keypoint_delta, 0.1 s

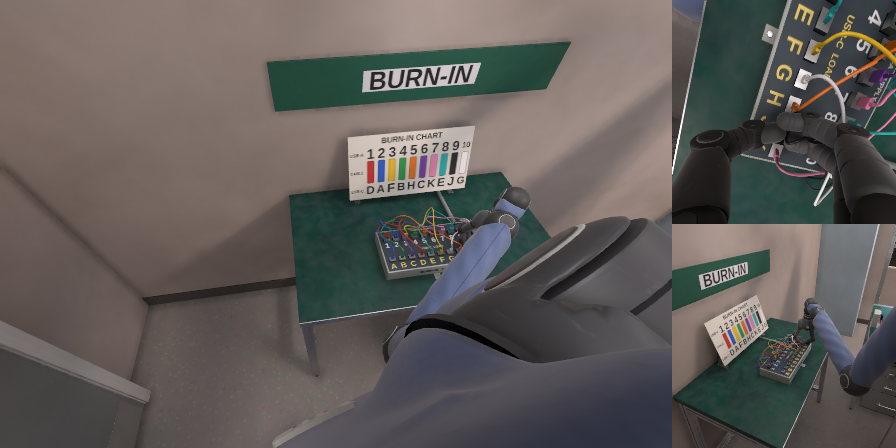R 467 884 625, -14 99 7, -42 -13 90, 0, tips 0 -9 158, 15 1 157, -15 11 161. Base. Head -35 50. Camera 955, 0 77 64, 100 0 0

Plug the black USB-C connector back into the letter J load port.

R498507500498499498498499498t500513492i500494497m500484491 B500500500 E501500
